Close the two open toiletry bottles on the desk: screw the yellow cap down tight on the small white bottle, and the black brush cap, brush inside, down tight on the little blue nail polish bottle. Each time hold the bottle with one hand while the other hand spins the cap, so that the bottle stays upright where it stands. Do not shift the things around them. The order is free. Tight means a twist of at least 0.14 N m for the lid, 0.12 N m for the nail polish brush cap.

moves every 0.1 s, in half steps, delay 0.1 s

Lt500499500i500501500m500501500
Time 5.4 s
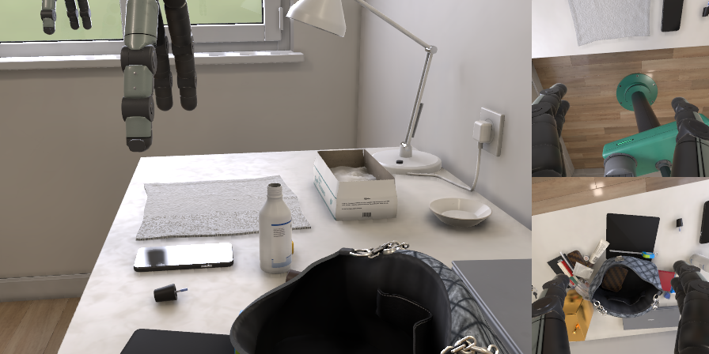C518 R480523361500600500502500600126t500425646i512574647m488574647e419440372 L417510496500600500498500400126t500575645i512426647m488426647e355426490

R500500500500506500500t500506500i500494500m500494500 L505508498497504497500t500494500i500506500m500506500
R500500500500518500500t500512500i500489500m500489500 L515516495490510491500t500488500i500512500m500512500
R504502509500532500500t500511500i500489500m500489500 L532532493479518481500t500489500i500511500m500511500
R509504525500546500500t500509499i500490499m500490499 L551546487469526470500t500491500i500511500m500511500
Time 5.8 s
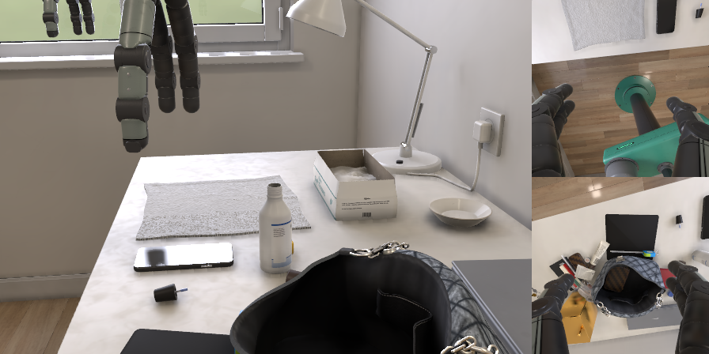C518 R481523362500600500514500599110t500436646i512563647m488563647e420440372 L420513495506600492491493401110t500564646i512437647m488437647e355427495

R513510551500548500500t500507500i500489500m500489500 L562560482465530465500t500493500i500511500m500511500
R521516578500542500500t500506500i500489500m500489500 L569568479467530464500t500495500i500511500m500511500
R527520597500534500500t500506500i500488500m500488500 L575570476471526463500t500494500i500511500m500511500
R530522603500530500500t500507500i500489500m500489500 L575572476474524461500t500493500i500504500m500504500
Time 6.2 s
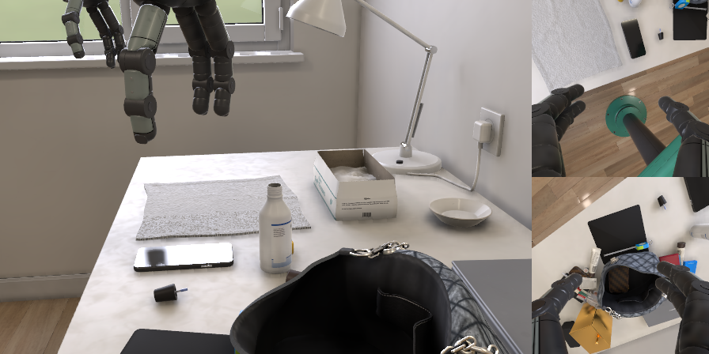C518 R485525376500600500543500590089t500444646i512550647m488550647e424442381 L434527490524591467467475409089t500556646i512450647m488450647e360436512

R530522603500528500500t500507500i500489500m500489500 L575572476475522458500t500492500i500504500m500504500
R529520601502530499500t500508500i500488500m500488500 L577572475475522458500t500492500i500504500m500504500
R530518603501530497500t500508500i500488500m500488500 L577572475475520458500t500501500i500503500m500503500
R531518600501530497500t500509500i500495500m500495500 L577572477476518456500t500493500i500509500m500509500e537630565
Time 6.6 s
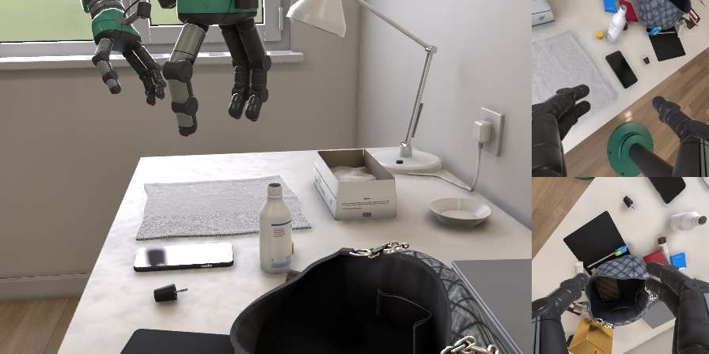C518 R492530400500600500563500577063t500454646i512534647m488534647e430445396 L452543483540572444444471423077t500550646i512455647m488455647e369457528

R531520600500528500500t500509500i500495500m500495500 L575574476478516455500t500498500i500501500m500501500e537632545
R529522601500528500500t500510500i500496500m500496500 L577576477480514454500t500496500e544638525
R526522595502528499500t500500499i500498500m500498500 L571570478482512453500e539636509
R525520583501526497500t500507499i500493499m500493499 L562564482483510457500e536628493
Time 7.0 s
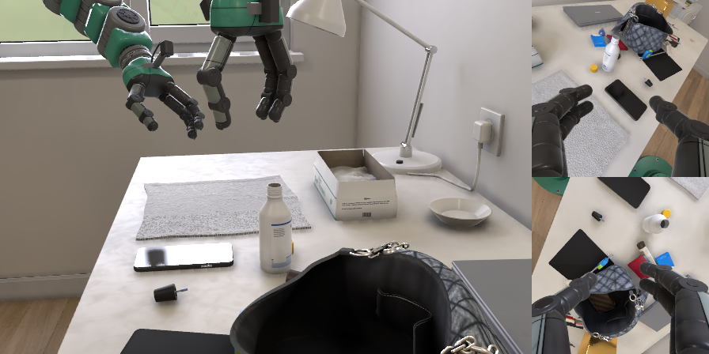C518 R498534418499600500576501565051t500463646i512531647m488531647e437452410 L466555478550552431429479433072t500545646i512456647m488456647e378484533

R524522575501522497500t500503500i500499500m500499500 L557558486483508457500e537620480
R519530574502522499500t500505500 L548550485485506461500e536608471
R520536572502522499500t500503500i500499500m500499500 L544542490488504462500e535596470
R520548570500524500500i500501500m500501500 L535532491487502466500e532582469
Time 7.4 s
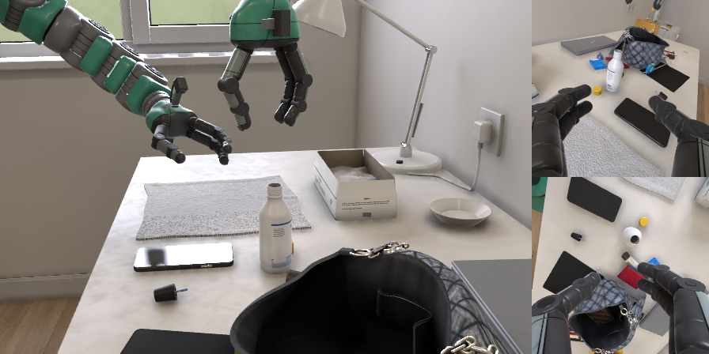C518 R503540433500600500586500551045t500467645i512529647m488529647e442459421 L476565475557530423421492439072t500545646i512456647m488456647e386505528

R519566568500524500500 L527526492490502472500e527568473
R518580562500524500500t500501500 L516518493494500481500e517548479
R517592554501524497500 L510506498
R515596544501522497500
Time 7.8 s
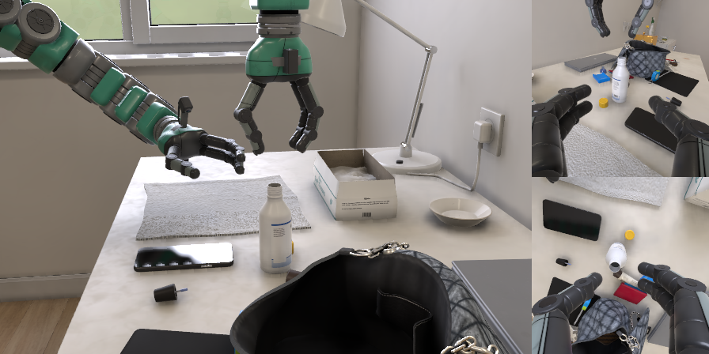C518 R507556446499600500594501535044t500469645i512530647m488530647e448472431 L480569474559518422420500440072t500545646i512456647m488456647e390515524

R512596538501520497500
R509594531502516499500
R507582525501514497500
R507564521501512497500
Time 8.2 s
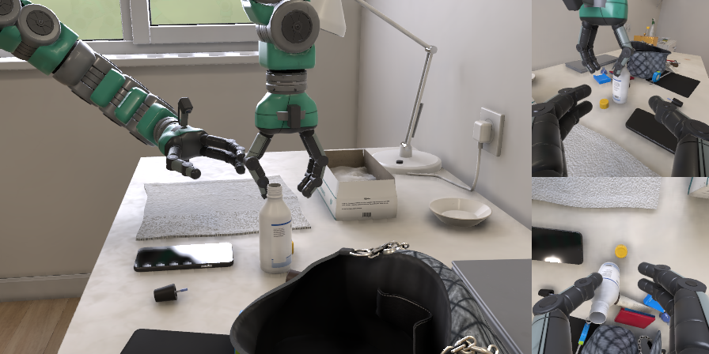C518 R509576454500600500597500522044t500469645i512530647m488530647e452484436 L480569474560518422421500439072t500545646i512456647m488456647e390515524

R504546514499508498500
R503528507500506500500
R502512504
R500504500
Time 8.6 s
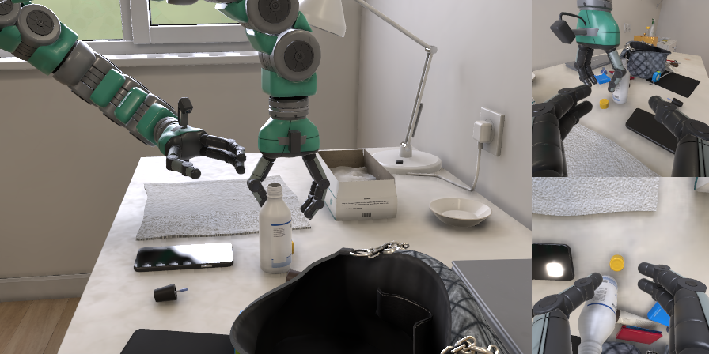C518 R510581456499600500598501519044t500469645i512530647m488530647e453489438 L480569474560518422421500439072t500545646i512456647m488456647e390515524

hold
hold
R500514500501498497500
R497526499
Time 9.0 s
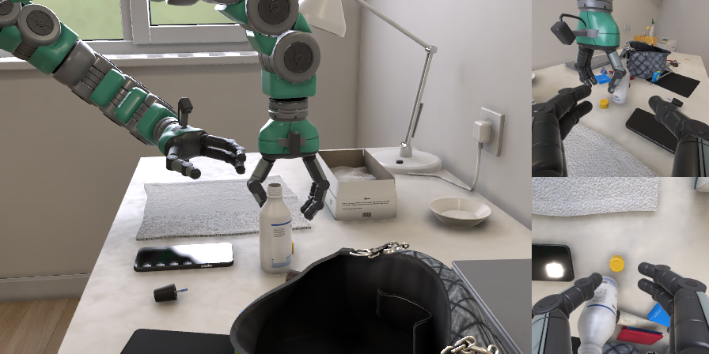C518 R510582456500600500598500519044t500469645i512530647m488530647e453489438 L480569474560518422421500439072t500545646i512456647m488456647e390515524

R495538498500496500500
R497542497
R499540498
R500532500
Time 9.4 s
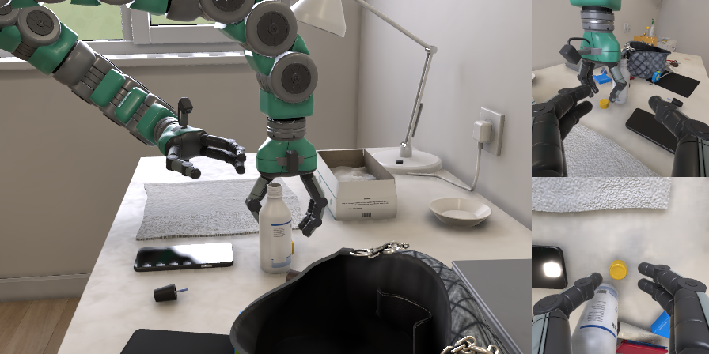C518 R509590455500600500598500521044t500469645i512530647m488530647e454493438 L480569474560518422421500439072t500545646i512456647m488456647e390515524

R501524502
R501520502
hold
hold
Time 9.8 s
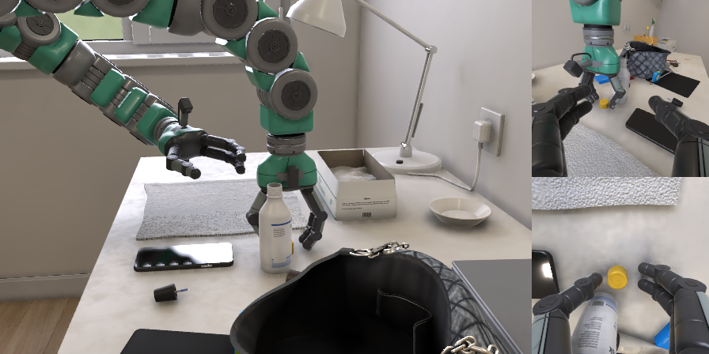C518 R509594455500600500598500521044t500469645i512530647m488530647e455496439 L480569474560518422421500439072t500545646i512456647m488456647e390515524

hold
R499500498
hold
hold
hold
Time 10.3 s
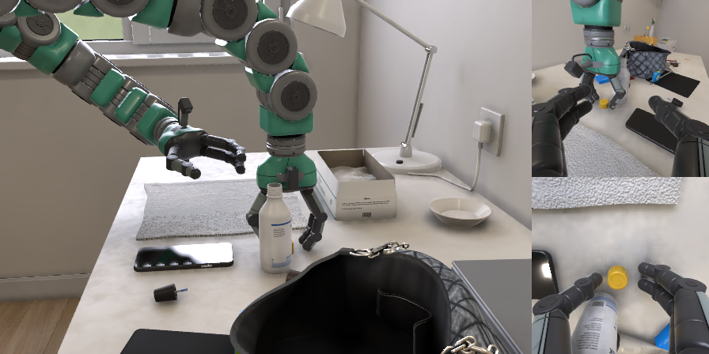C518 R509594455500600500598500521044t500469645i512530647m488530647e455496438 L480569474560518422421500439072t500545646i512456647m488456647e390515524

Rt500505500i500494500m500494500
Rt500511500i500489500m500489500
Rt500512500i500488500m500488500
Rt500502500i500498500m500498500
Rt500509497i500492498m500492498
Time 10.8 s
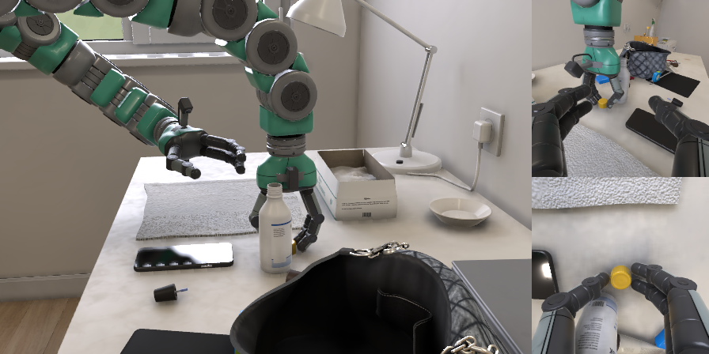C518 R509594455500600500598500521024t500479645i512520647m488520647e455496438 L480569474560518422421500439072t500545646i512456647m488456647e390515524

Rt500504500i500496500m500496500
Rt500506498i500494498m500494498
Rt500513495i500490497m500488496
Rt500514494
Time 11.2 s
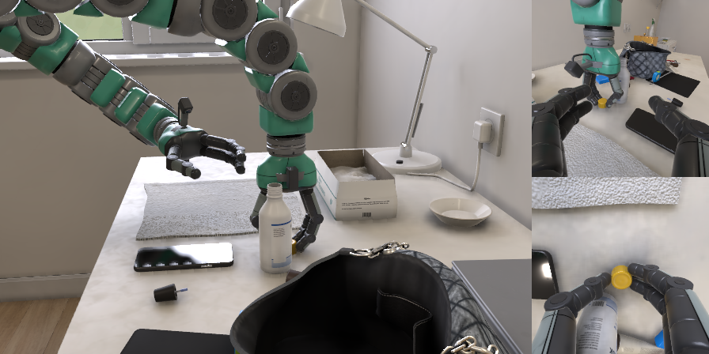C518 R509594455500600500598500521019t500481645i512516646m488518646e455496438 L480569474560518422421500439072t500545646i512456647m488456647e390515524

Rt500512496i500492498m500490497
Rt500511497
Rt500510497
Ri500493498
